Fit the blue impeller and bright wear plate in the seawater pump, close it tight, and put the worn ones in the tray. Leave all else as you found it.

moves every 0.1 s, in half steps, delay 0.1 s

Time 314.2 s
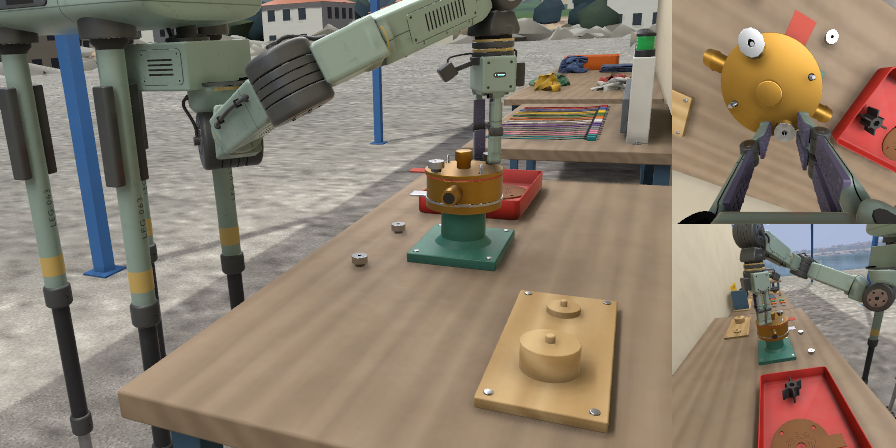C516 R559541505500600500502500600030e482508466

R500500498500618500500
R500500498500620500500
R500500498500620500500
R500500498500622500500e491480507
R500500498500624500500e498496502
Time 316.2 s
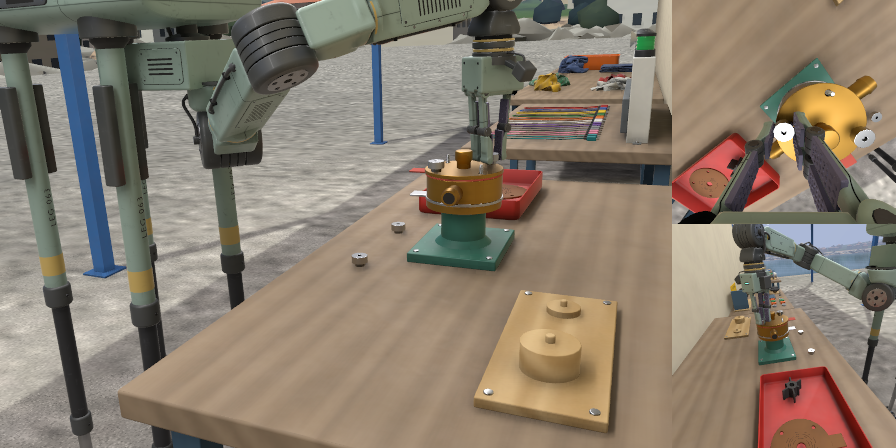C516 R559541505500600500405500468024e478498468

R498502500500622500500e497492504
R500502500500614500500
R500502500500572502500
hold
R500500500500504500500
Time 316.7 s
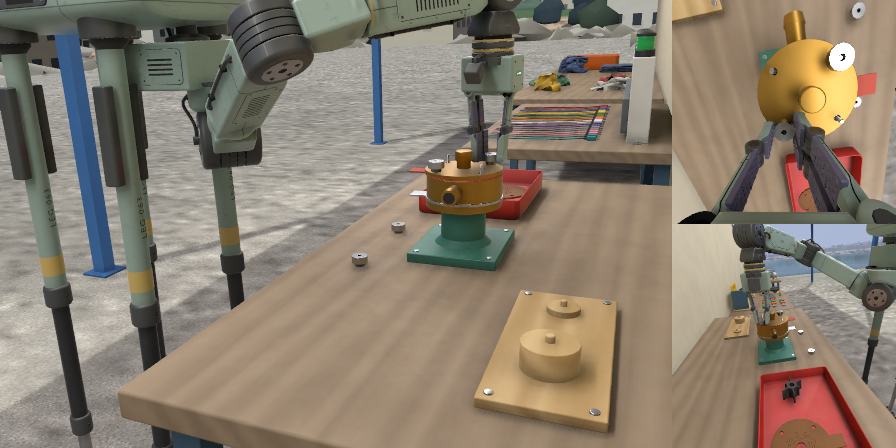C516 R559541505500600500420500560024e477494470

hold
hold
R500500500500488500510
R500500500500472500509
R500500500500434500500
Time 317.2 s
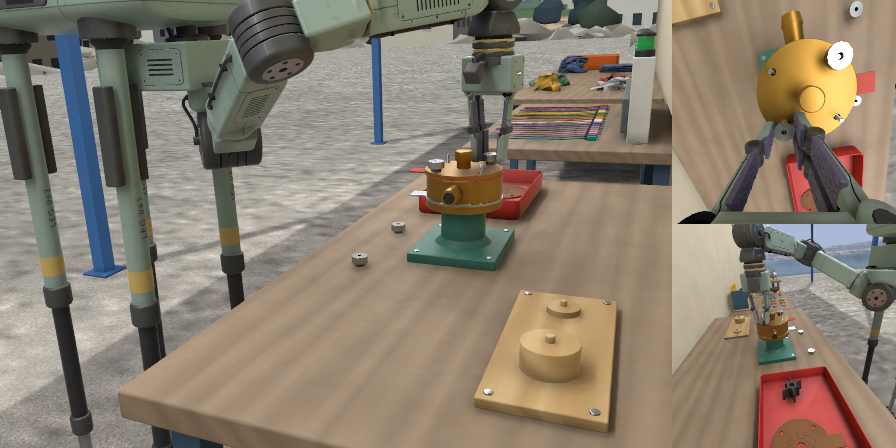C516 R559541505500600500418500557026e477494470

R500502500500400500500e514542484
R500502500500384500500
R500502498500378500500
R500500500500378500500
R500500500500380500500e509520495
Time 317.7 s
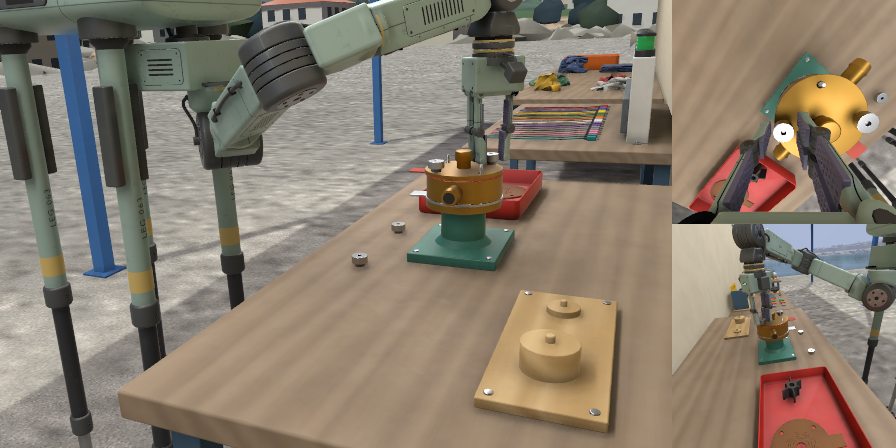C516 R559541505500600500406500467033e480503467

R500500500500378500500e504508499
R500498500500380500500e504506499
R500500500500378500500e500500500
R500500500500380500500e500500500
R500500500500380500500e500496502
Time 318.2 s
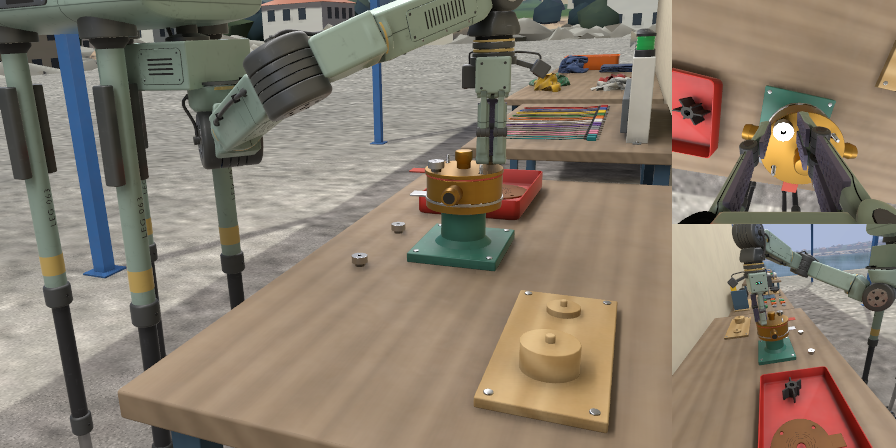C516 R559541505500600500488500401033e482506466

R500500500500380500500
R500500500500378500500e498498500
R500500500500380500500e500500500
R498500500500378500500e496492501
R500502500502380500500
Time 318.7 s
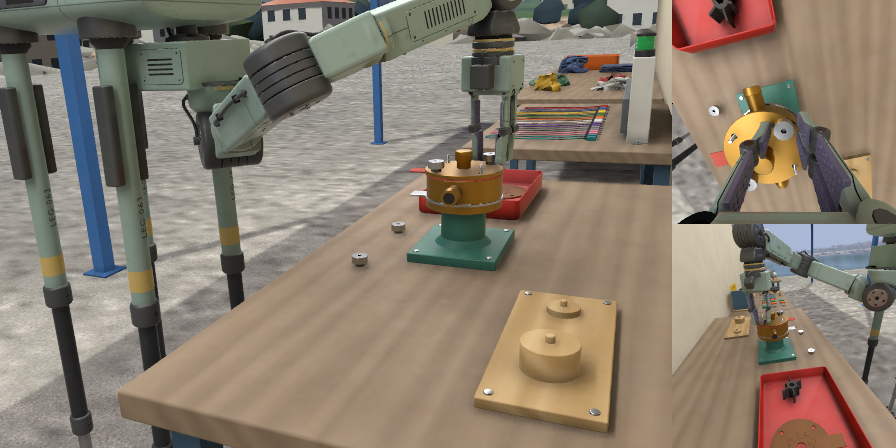C516 R559541505500600500584500446033e482506466

R500500500500380500500e500498500
R500500500500378500500e500498500
R500498500500378500500e496492501
R500500500500380500500e500502500
R500500500500380500500e502502500
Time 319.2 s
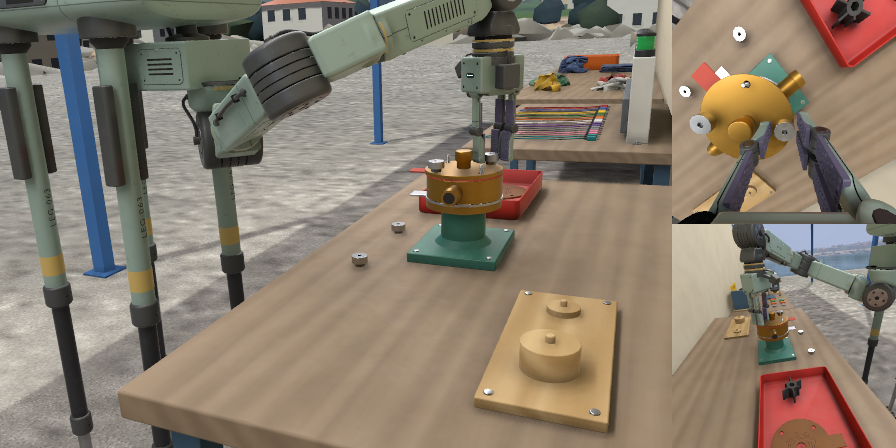C516 R559541505500600500586500551033e481506466

R500500500500378500500e500500500
R500500500500378500500
R500500500500388500500e500500500
R500502500500428500500e495486503
hold
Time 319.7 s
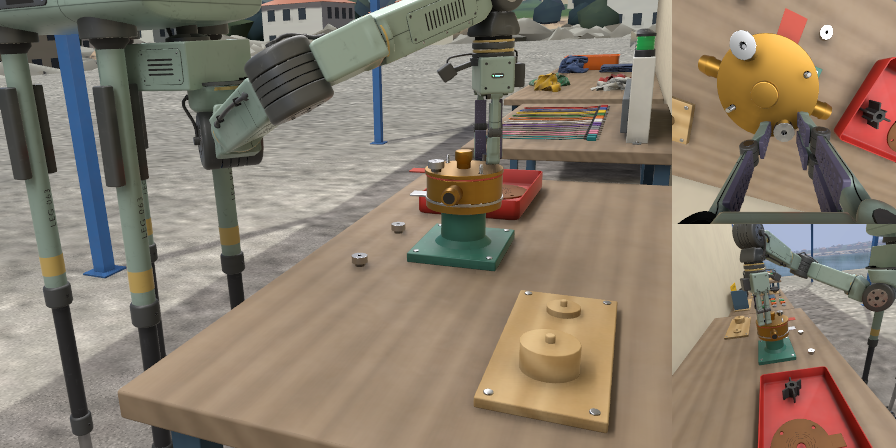C516 R559541505500600500498500600033e482508466

R500500500500496500500
hold
R500500500500502500479
R500500500500512500500
R500500500500528500500
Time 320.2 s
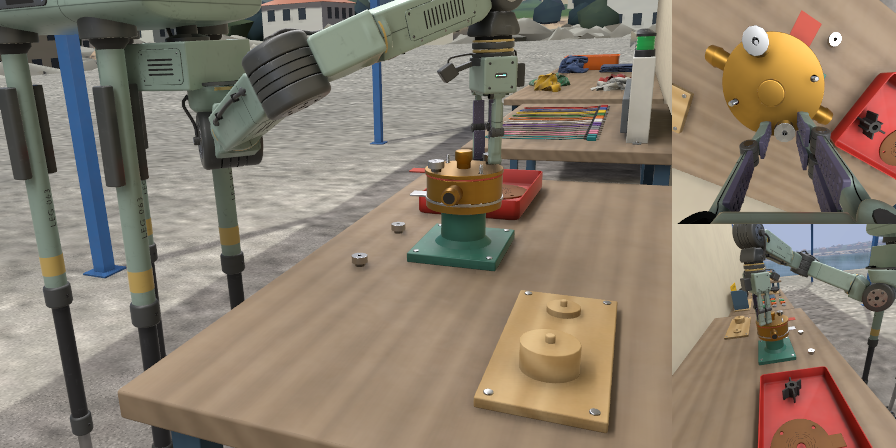C516 R559541505500600500494500600031e481506466

R500500500500560500500
R500500498500590500500
R500500498500606500500
R500500498500608500500e486458514
R500500498500610500500e491474509
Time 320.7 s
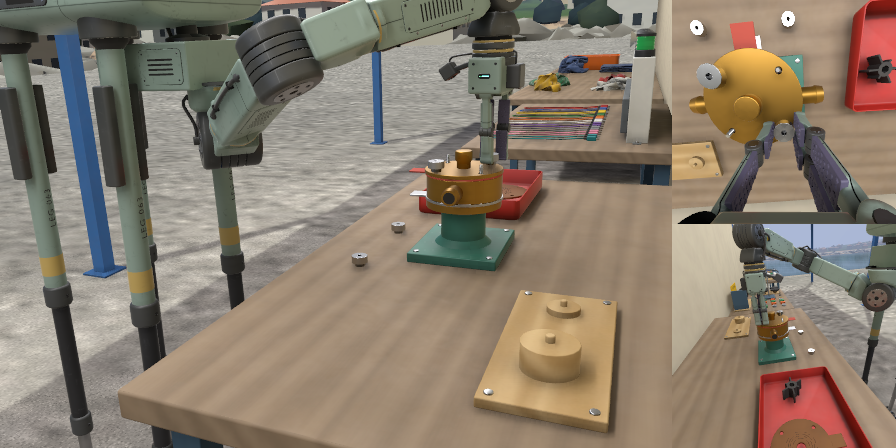C516 R559541505500600500559500580024e479501467

R500500498500608500500e497490504
R500500498500606500500e502502500
R500500500500606500500e502500500
R500500498500608502500e504502501
R500500498500608502500e502500500
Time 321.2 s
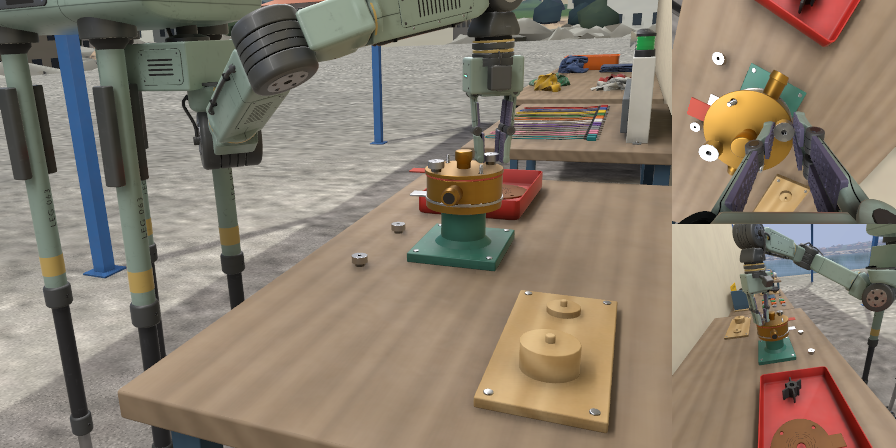C516 R559541505500600500600500495023e478498468

R500500498500610500500e504502501
R500500498500608500500e502500500
R500500498500610500500e504502501
R500500498500604500500e502502500
R500500498500578502500
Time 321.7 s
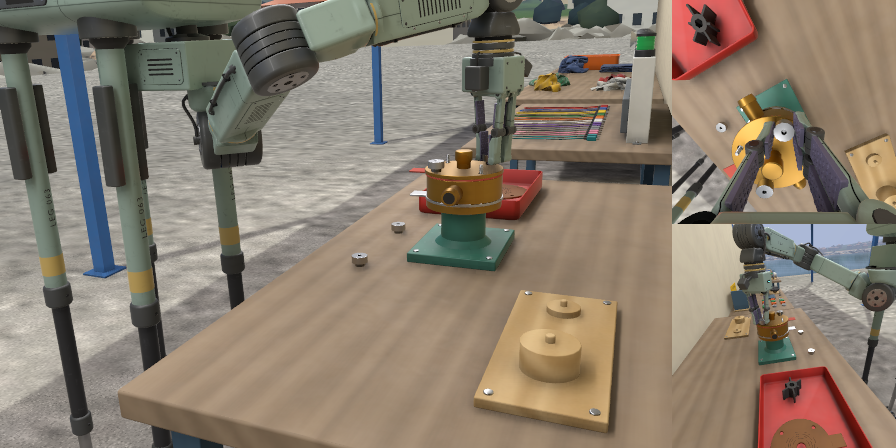C516 R559541505500600500551500414023e478498468

R500500498500550502500
R500500498500536500500
R500500498500534500500e502504498
R500500498500532500500e509518493
R500500498500532500500
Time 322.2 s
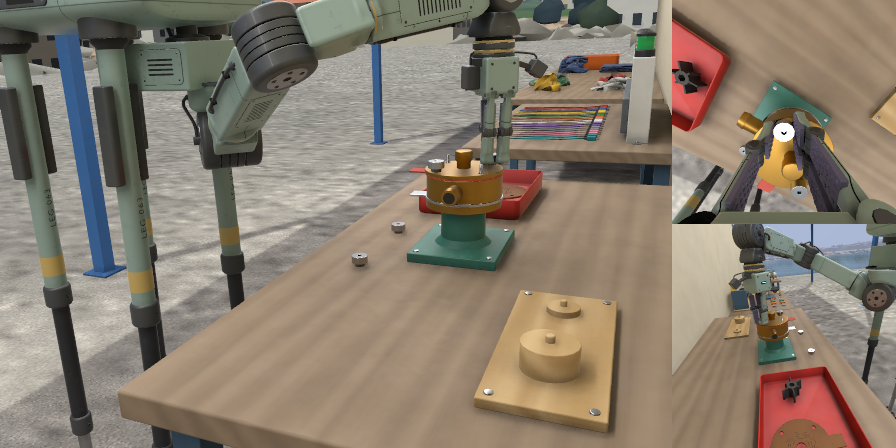C516 R559541505500600500509500400023e478497469

R500500498500532500500
R500500498500532500500
R500500498500532500500
R500500498500532500500e500496502
R500500498500532500500e504508499
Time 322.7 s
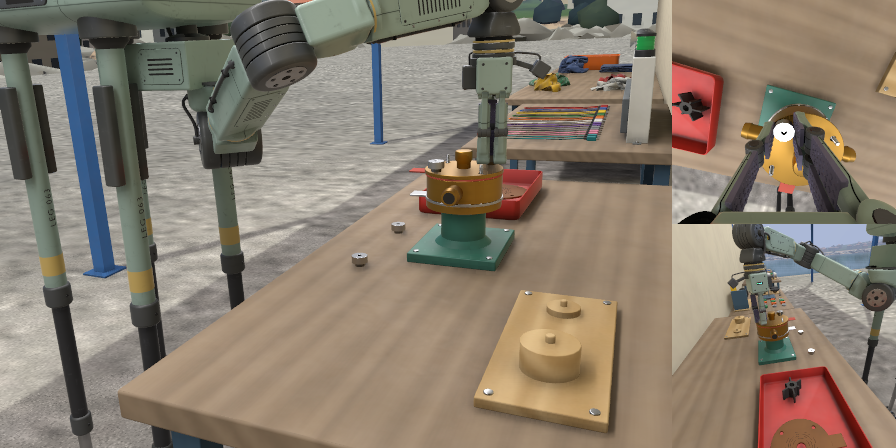C516 R559541505500600500479500402023e477497469

R500500498500532500500e509518495
R500500498500532500500
R500500498500532500500
R500500498500532500500
R500500498500532500500e500494502
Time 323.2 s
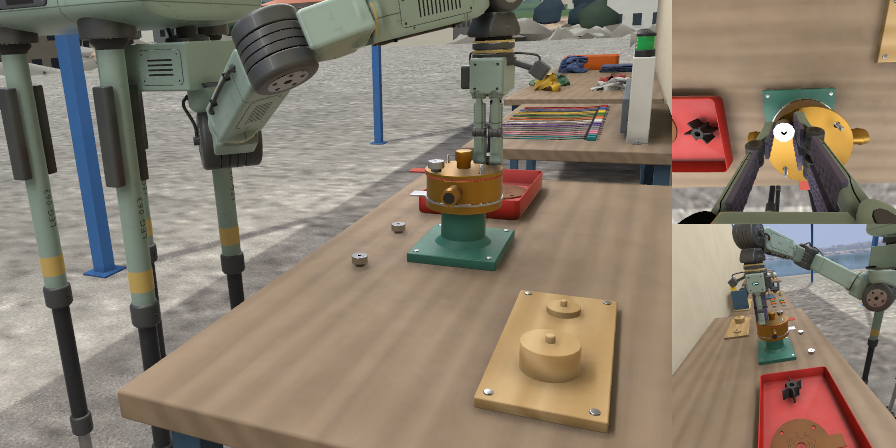C516 R559541505500600500452500413023e478498469

R500500498500532500500e504506499
R500500498500534500500e509516495
R500500498500534500500
R500500498500532500500
R500500498500532500500
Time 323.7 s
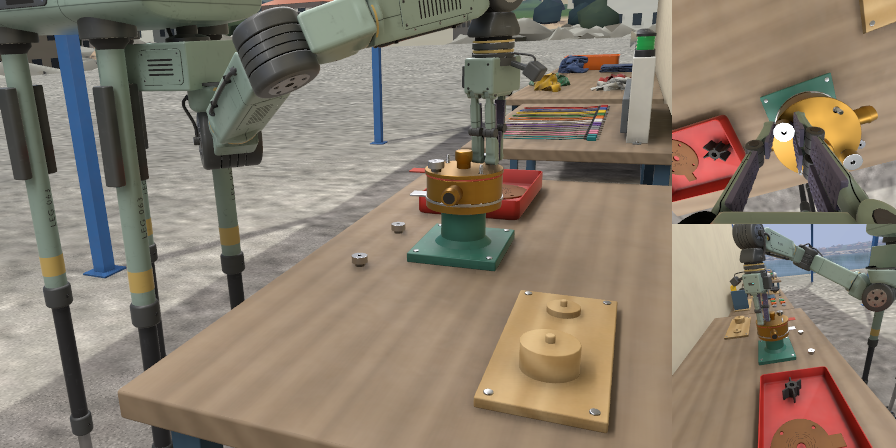C516 R559541505500600500428500431023e478499468

R500500498500532500500
R500500498500524500500
R500500498498516502500
R500500498498512502500e504500501
R500500498500512500500
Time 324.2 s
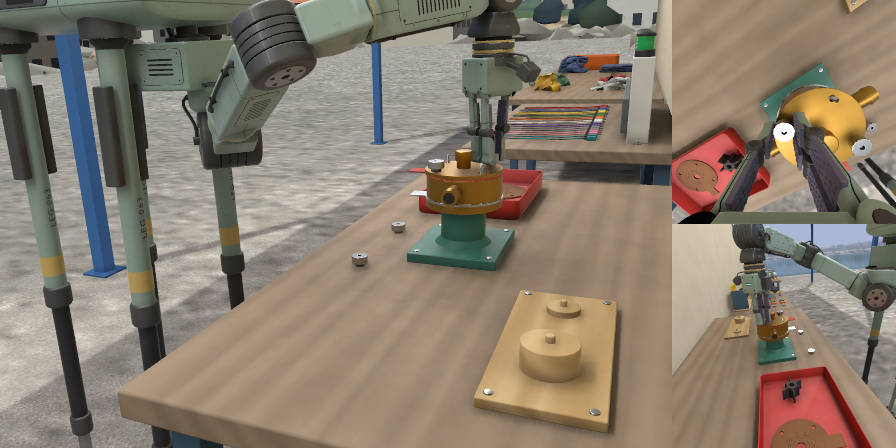C516 R559541505500600500415500448023e477496469

R500500498500512500500e504506499
R500500498500512500500
R500500498500512500500e505510497
R500500498500512500500
R500500498500512500500e507510497
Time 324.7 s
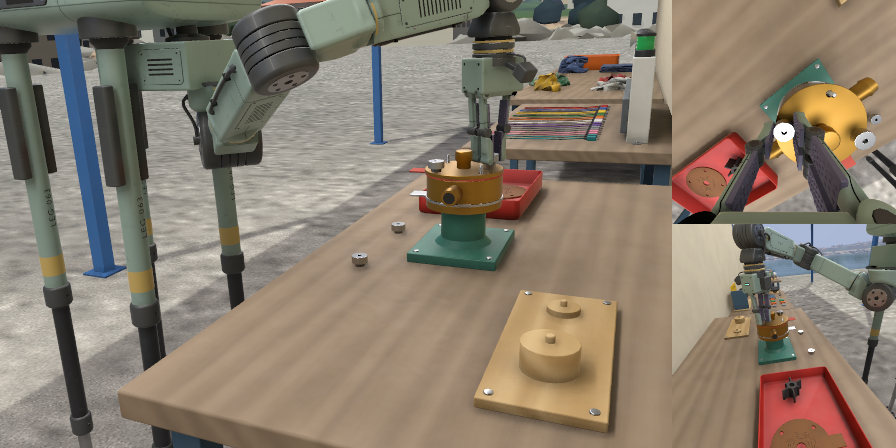C516 R559541505500600500410500456023e478498468

R500500498500512500500
R500500498500514500500
R500500500500500500500
hold
hold
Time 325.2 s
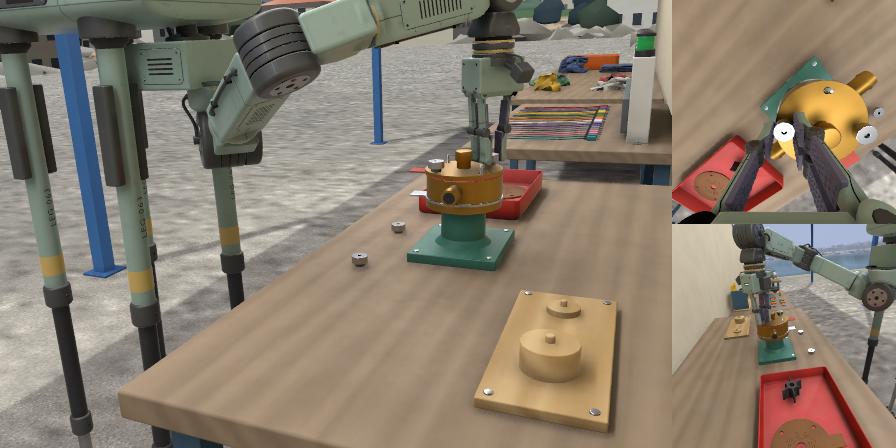C516 R559541505500600500408500461023e478499468

hold
hold
R500500500500498500510
hold
hold
hold
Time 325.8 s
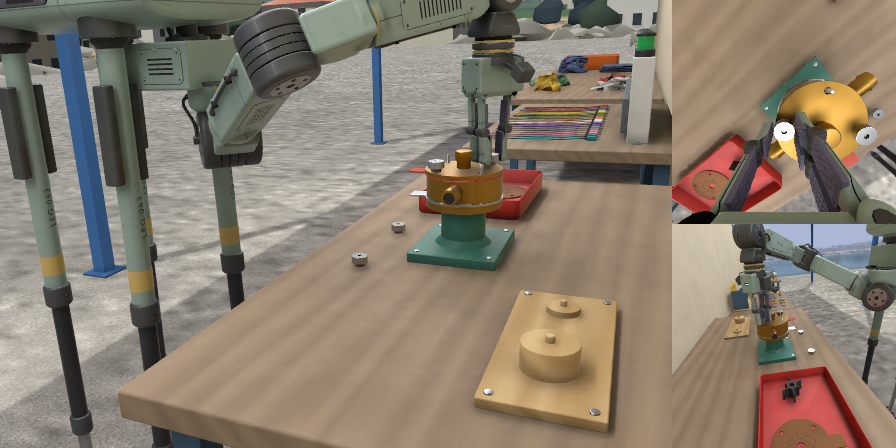C516 R559541505500600500408500460034e478499468

hold
R500500500
hold
R500486500
R500468500
R492448499500484500500
R483438494500464500500
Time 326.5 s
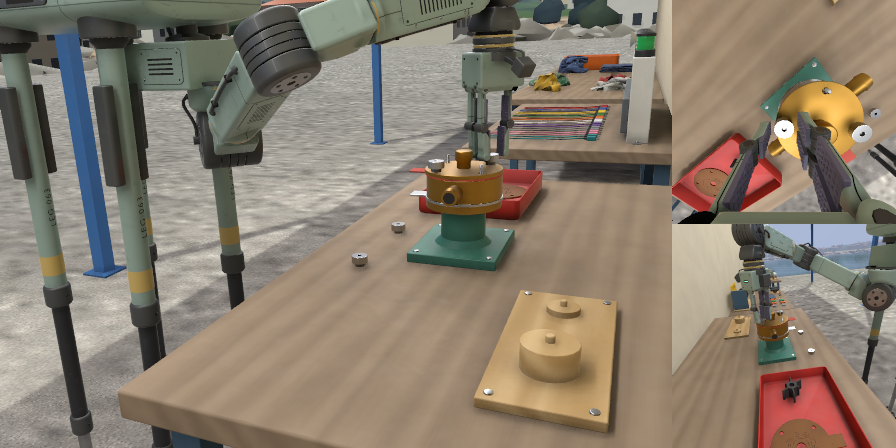C516 R559537505500600500409500459033e478497469

R454442485500444500500
R419456474500430500500
R398484467500424500500
R390510466500422502500e404530464
R394534467500422502500e389520474
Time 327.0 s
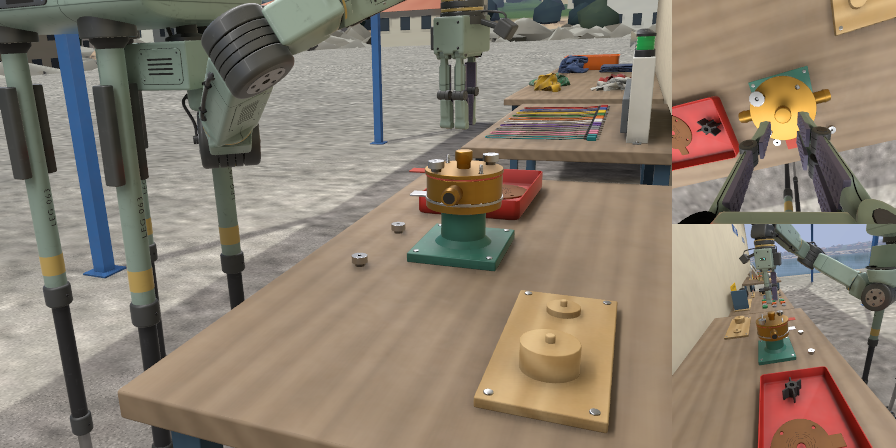C516 R543526500501600500441501419033e467499464

R394550467500420502500e377518483
R401562470500420502500e382524489
R411574473500420502500e390532494
R419586476502432502500e395536501
R432590480502452502500e406526511
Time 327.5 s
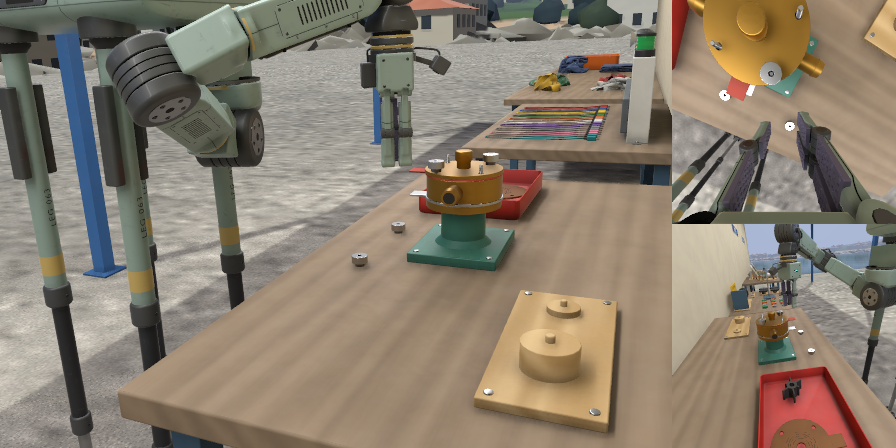C516 R516540491501600499510499401033e436506459

R448592484500472502500e424524511
R463586489e449532505
R479572493e472532500
R490558497
R498532500
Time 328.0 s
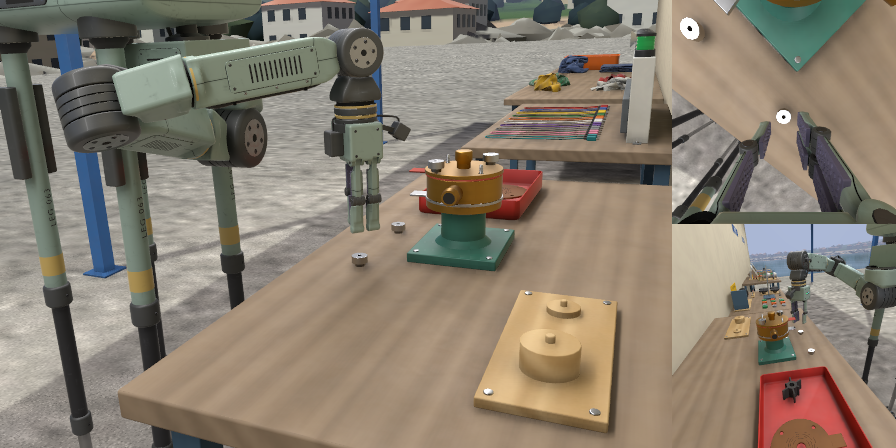C516 R504563488500600500533500406033e418514461

R500512500500500500500
hold
hold
R500518500
R500536500
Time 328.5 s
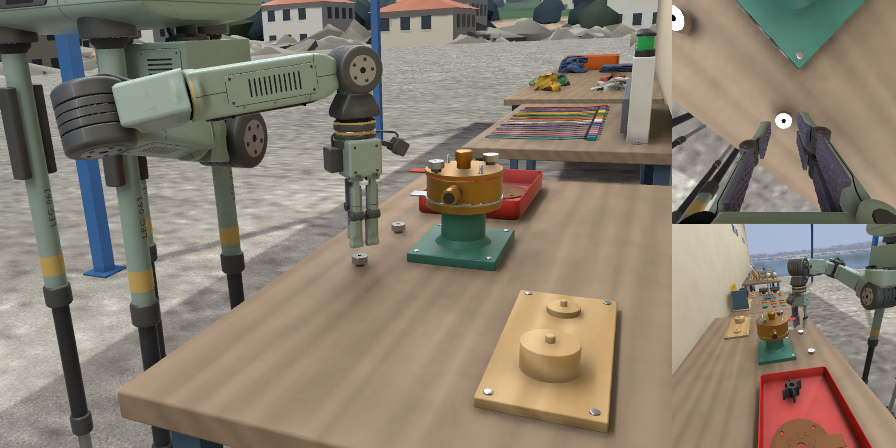C516 R504567488500600500533500406033e418516461

R500542500
R500534500
R500520500
R500506500
hold
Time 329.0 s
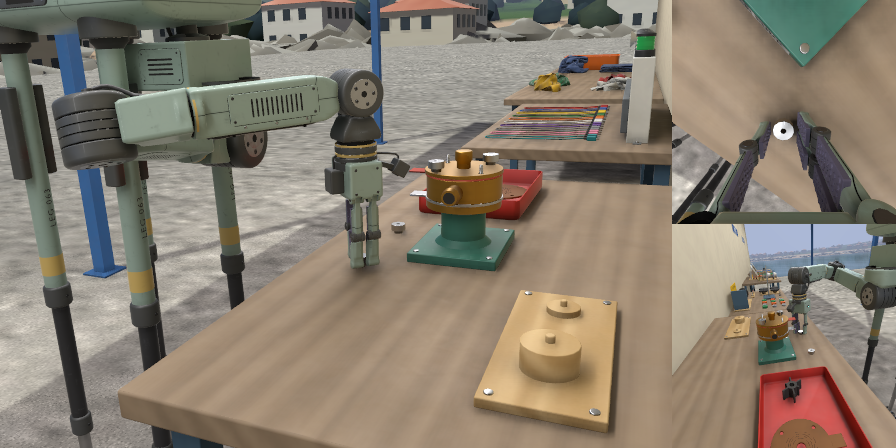C516 R504576487500600500533500406033e418520460

hold
R500500500500500500485
hold
hold
hold
hold
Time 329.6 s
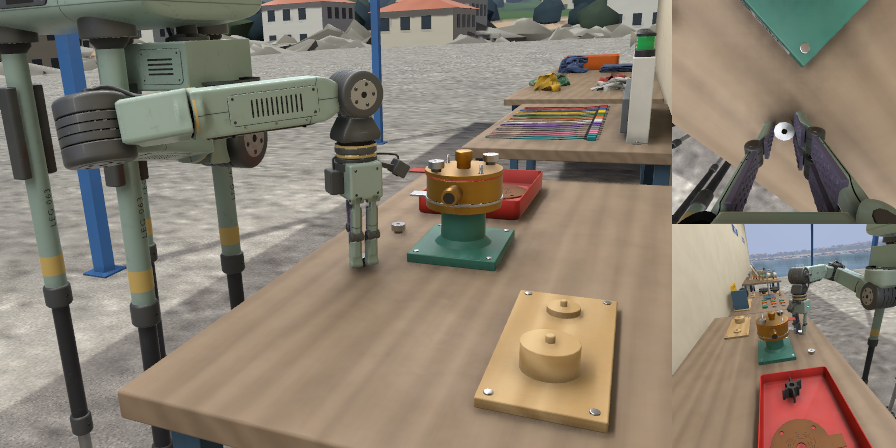C516 R504576488500600500533500406024e418520460

hold
R500500500500500500493
R500500500500500500504
R500486500500492500500
R502462500500474500500
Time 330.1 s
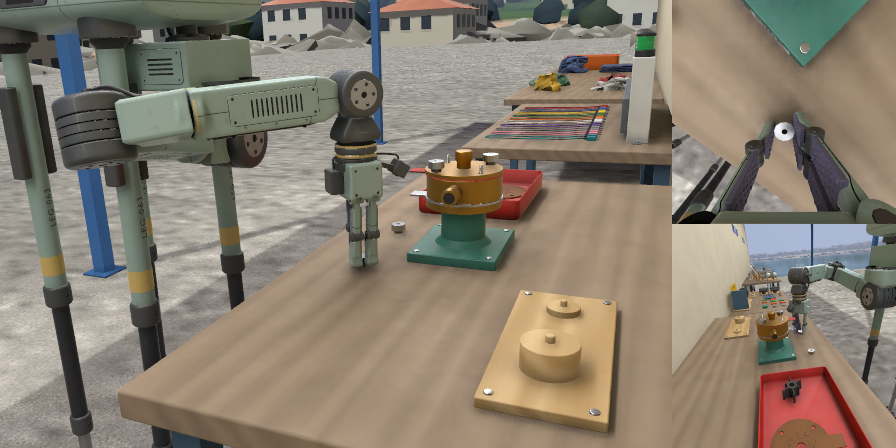C516 R504576488500600500533500406023e418520460

R504436501500450500500
R510416499500424500500e518472501
R518406499500410500500e528456502
R528404500500404500500e535438507
R538410501500406500500e548448503
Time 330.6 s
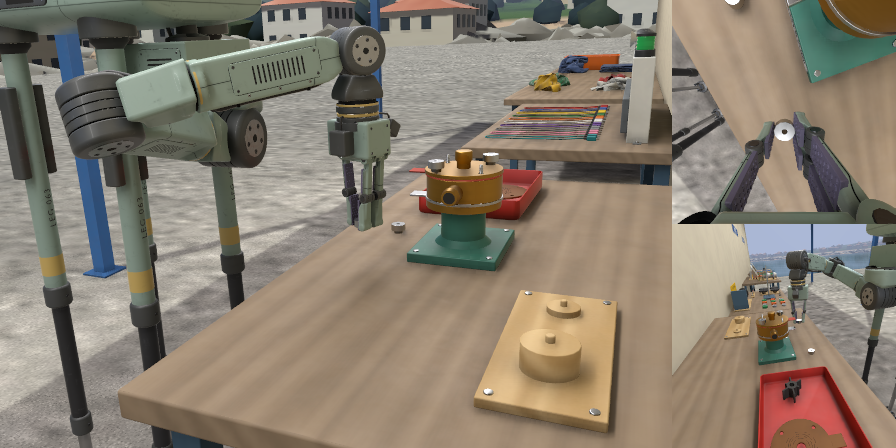C516 R506558487500600500576500435023e421514460

R548414501500406500500e568472493
R559420500500404500500e573464498
R568430502500404500500e583468500
R576438503498404500500e595484497
R585450502498404500500e594476507
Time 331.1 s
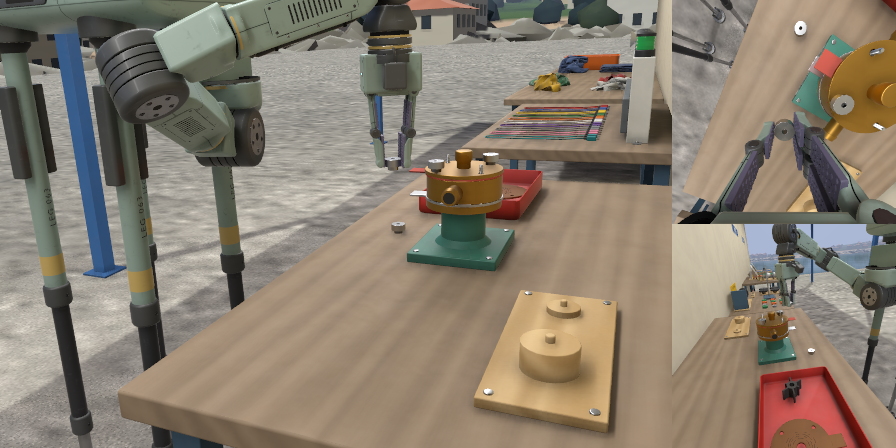C516 R519536488500600501599500516023e438503460

R591462501500402500500e595480512
R595476501500404498500e600498510
R593500501498406498500e587500512
R585526502498412498500e571508510
R561540501498428498500
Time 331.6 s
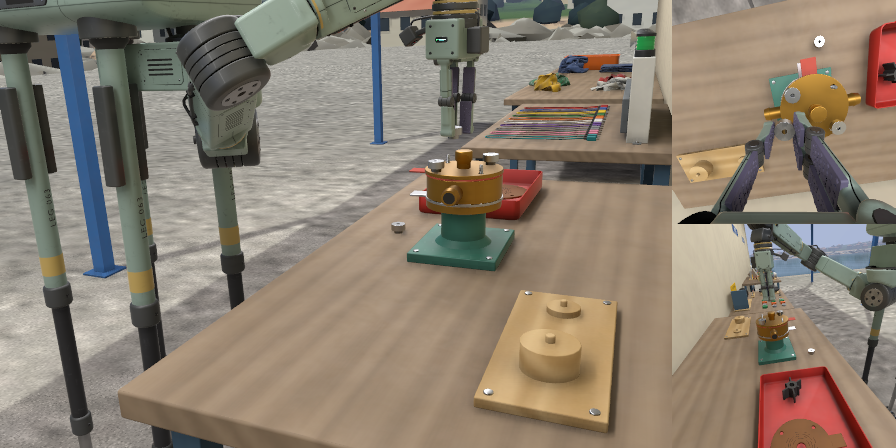C516 R543528488499600501551500586023e464501463

R533546499500448498500
R510534497500470498500
R502516500
hold
hold
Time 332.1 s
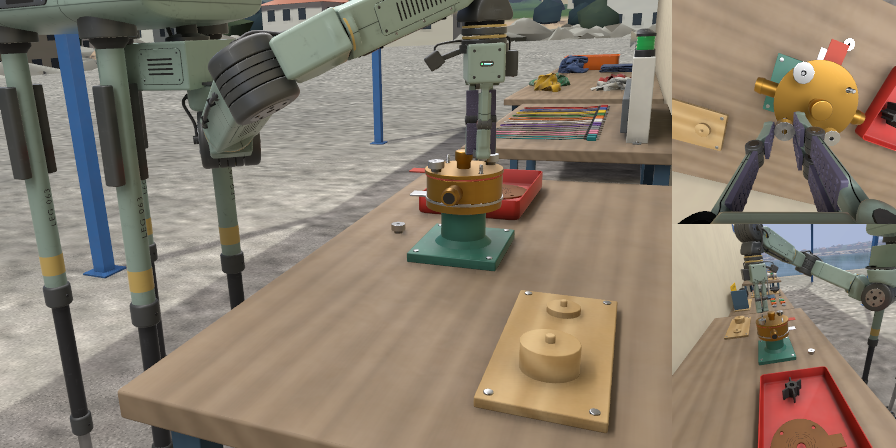C516 R551536489500600500512500599023e471506462

hold
R500502500
R500508500
R500512500
R500512500
R500510500
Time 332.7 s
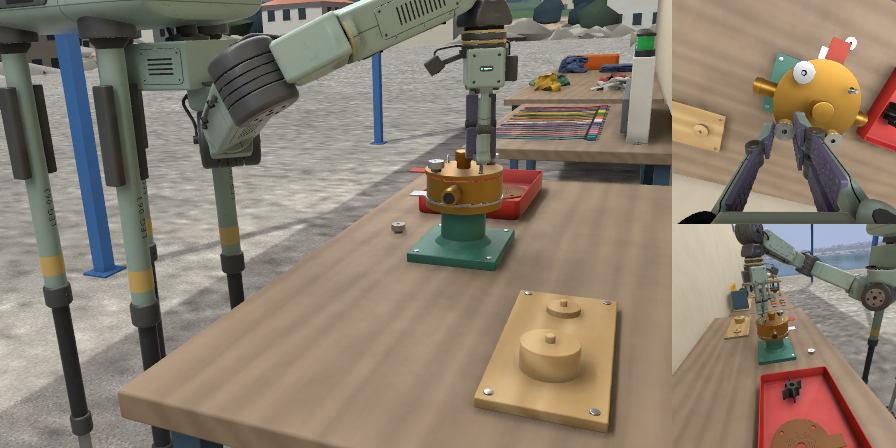C516 R551538489500600500512500599023e471508462

R498510500
R498512500
R500512500
hold
R500500500
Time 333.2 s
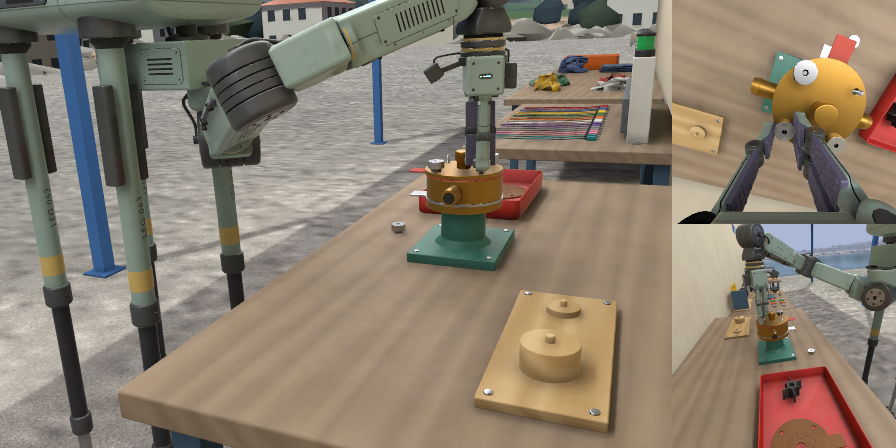C516 R551540489501600500512500599023e470509461

hold
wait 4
R500500500500510502500
R500500500500528502500
R500500500500564500500
R500500500500600500500
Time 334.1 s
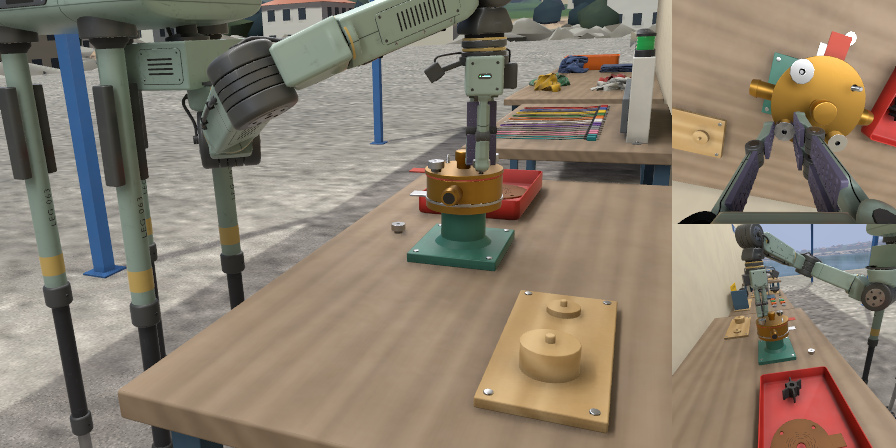C516 R551540489500600500521500598023e470508461

R500500500500616500500
R500500498500618500500
R500500498500622500500e484456516
R500500498498622500500e490470511
R500500498498620500500e495486505
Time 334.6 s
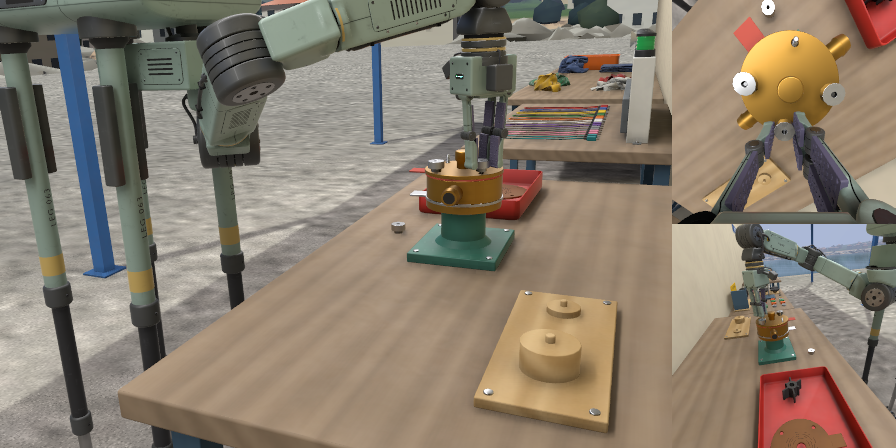C516 R551540489500600501594500534023e467499464

R500500498500620500500e500502500
R500500498500620500500e500496502
R500500498500622500500e502500500
R500500498500620500500e500496502
R501500496500620502500e502504498
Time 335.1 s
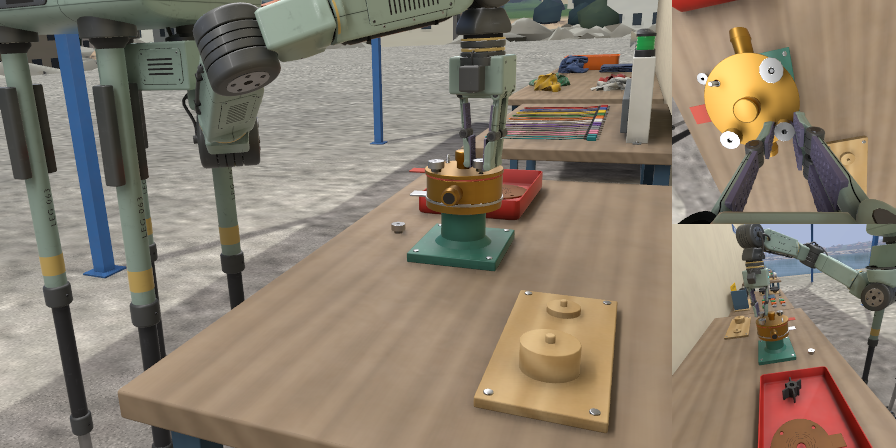C516 R551540489500600500573500432023e466497465

R501500496500620502500e500496502
R501500496500624500500e500500500
R499500496500622500500e500504498
R499500496500620500500e500502498
R498500498500620500500e502504498
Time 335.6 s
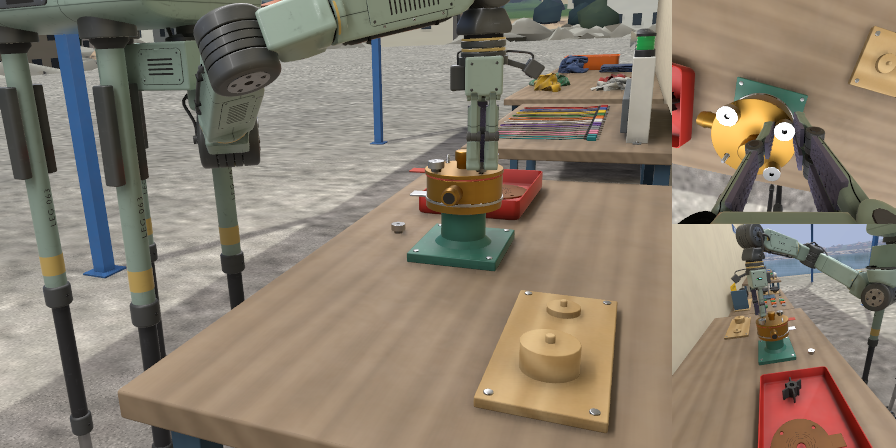C516 R551540489500600500471501404023e466497465

R498500498500620502500e500498502
R498500498500620502500e500500500
R498500498500622500500e498496502
R498500498500620500500e500504498
R498500498500622502500e498496502
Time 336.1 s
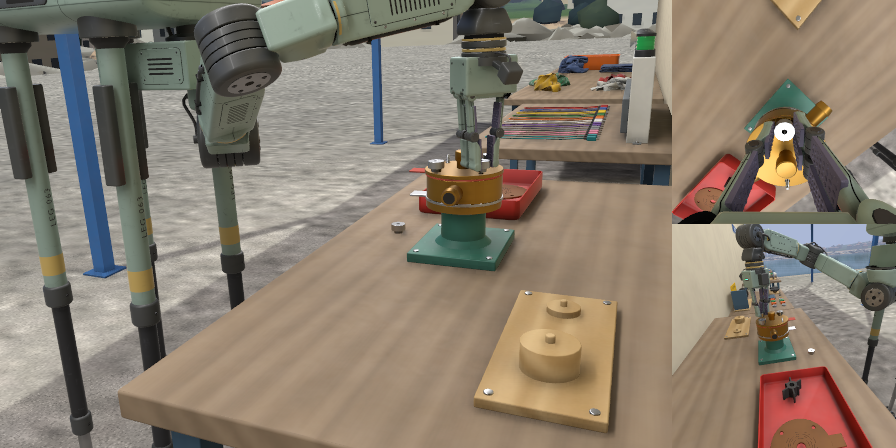C516 R552540489500600500402501481023e466497465

R498500498500620502500e500500500
R498500498500614500500e497492504
R498500498500572500500
R498500500500526502500
hold
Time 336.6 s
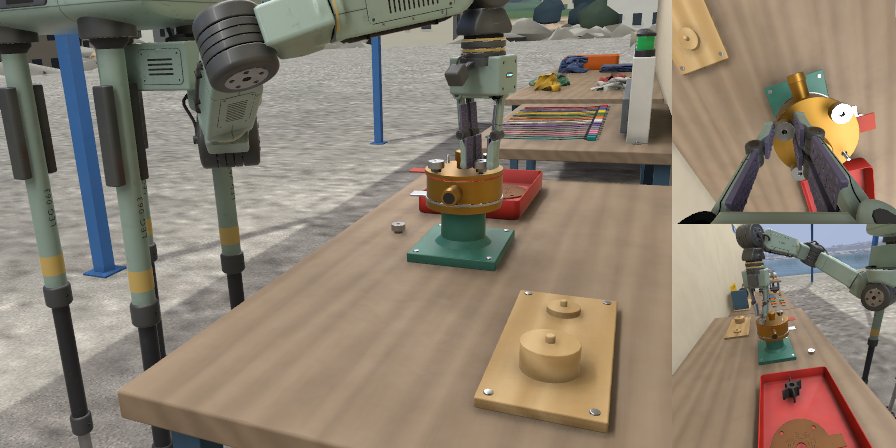C516 R551540489501600500429500570023e465496465

hold
R498500500500488500510
R498500500500470500500
R500500500500432500500
R502500500500398500500
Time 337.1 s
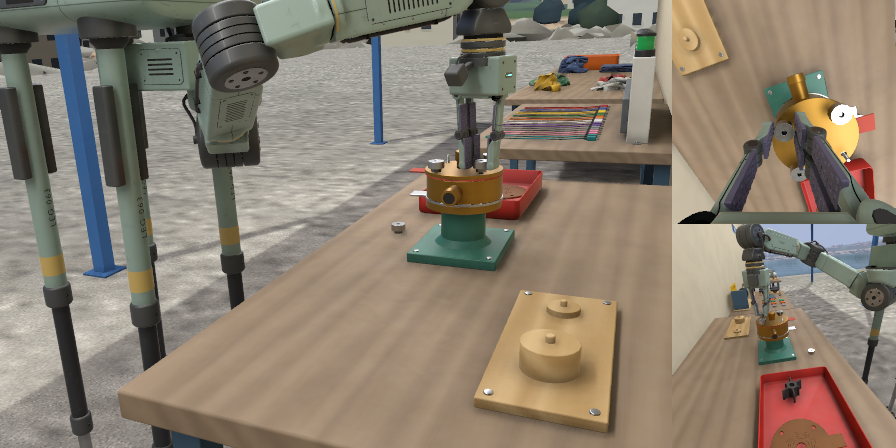C516 R551540489500600500424500565029e465496465

R500502500500382500500e518544484
R500500500500380500500
R500500500500380500500e511528492
R500500500498380500500e504508499
R500500500498378500500e504506499
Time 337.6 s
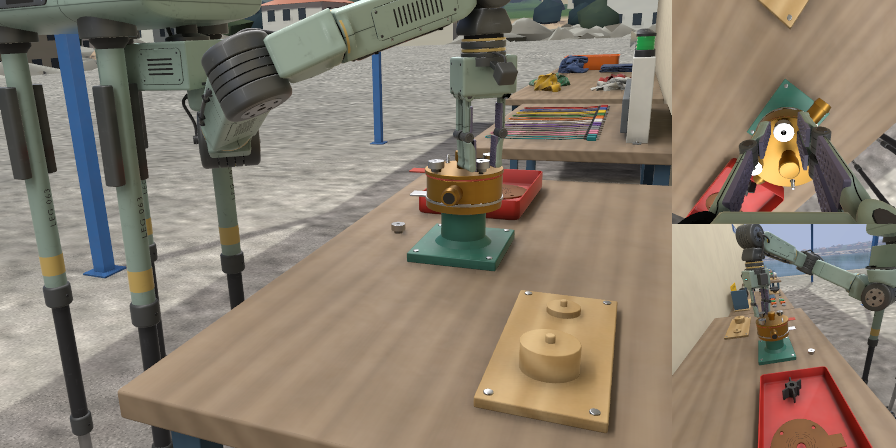C516 R551540489500600500405500469034e469506462

R500500500500376500500e500498500
R500502500500378500500e502500500
R498500500500380500500e498496502
R500500500500378500500e502502500
R500500500500380500500e498494502
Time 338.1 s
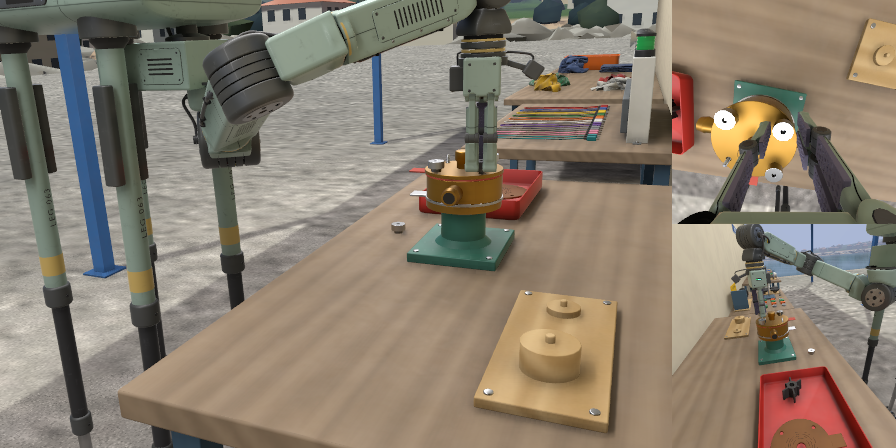C516 R551540489500600500486500401034e469506462

R500500500500380500500
R500500500500378500500e500498500
R500500500500380500500
R500500500500380500500e498492502
R500502500500378500500
